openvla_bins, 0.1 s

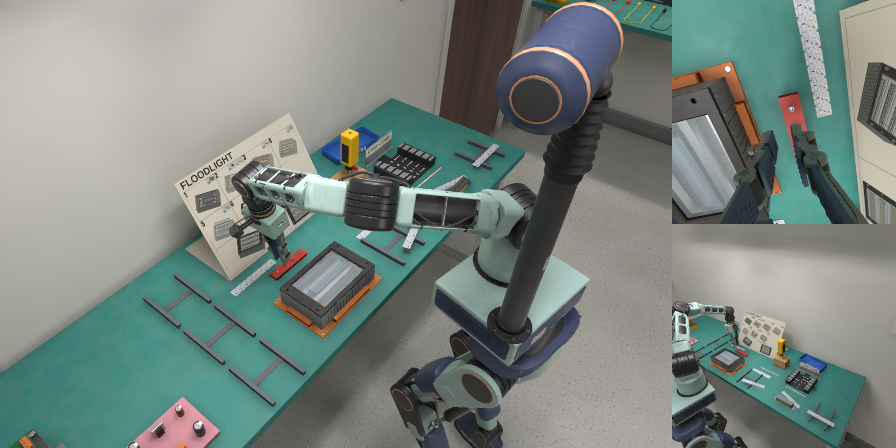R -145 80 1409, 15 64 76, -77 -40 49, 19. Base. Camera 1112, -1 -72 -69

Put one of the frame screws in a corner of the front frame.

125 134 134 121 124 134 36 128 128 128
